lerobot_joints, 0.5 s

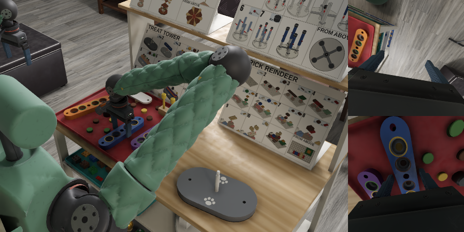R joints 126 19 -119 123 -67 61 -80, 549 58 32, 0 0 -100, 17 99 0, 68. L joints 122 87 -92 119 107 -115 36, 516 552 227, 0 0 -100, 0 100 0, 110. Torso joints 454. Camera -339 -710 989, 68 40 -61, 52 -86 1
{"right_j1.pos": 125.9, "right_j2.pos": 19.0, "right_j3.pos": -118.7, "right_j4.pos": 123.2, "right_j5.pos": -67.3, "right_j6.pos": 60.7, "right_j7.pos": -80.5, "right_grip.pos": 62, "left_j1.pos": 122.5, "left_j2.pos": 87.0, "left_j3.pos": -92.1, "left_j4.pos": 119.1, "left_j5.pos": 106.9, "left_j6.pos": -115.2, "left_j7.pos": 35.8, "left_grip.pos": 100, "t1.pos": 453.9}

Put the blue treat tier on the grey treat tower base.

{"right_j1.pos": 126.1, "right_j2.pos": 19.2, "right_j3.pos": -118.3, "right_j4.pos": 123.1, "right_j5.pos": -66.8, "right_j6.pos": 61.2, "right_j7.pos": -80.8, "right_grip.pos": 36, "left_j1.pos": 122.4, "left_j2.pos": 87.0, "left_j3.pos": -92.1, "left_j4.pos": 119.1, "left_j5.pos": 106.9, "left_j6.pos": -115.2, "left_j7.pos": 35.8, "left_grip.pos": 100, "t1.pos": 454.1}
